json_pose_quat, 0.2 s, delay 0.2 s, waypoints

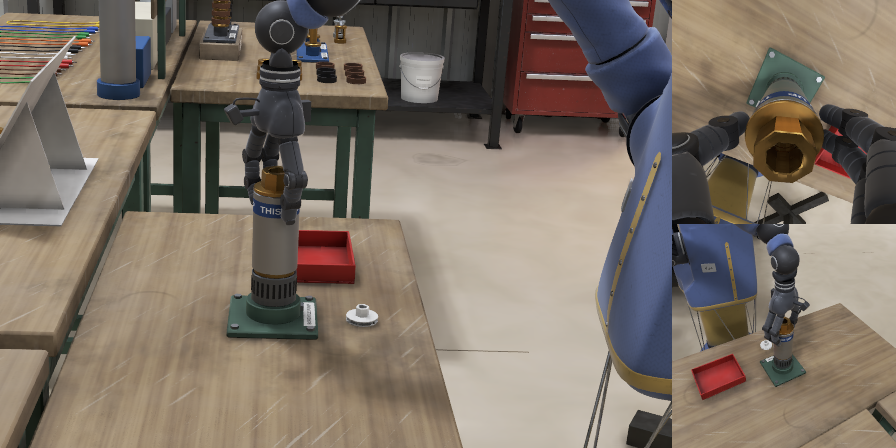R 709 121 201, 0 0 -100, 51 -86 0, 73, tips 0 -49 176, 15 48 178, -15 47 178. Camera 491 1727 750, 7 -94 -34, -99 -9 5
{"arm": {"position": [0.709, 0.121, 0.201], "rotation": [0.001, -0.965, -0.264, 0.001], "gripper": 0.073, "thumb": [0.000, -0.049, 0.176], "index": [0.015, 0.048, 0.178], "middle": [-0.015, 0.047, 0.178]}}

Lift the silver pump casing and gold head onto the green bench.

{"arm": {"position": [0.709, 0.122, 0.202], "rotation": [0.002, -0.999, -0.041, 0.001], "gripper": 0.074, "middle": [-0.015, 0.048, 0.178]}}
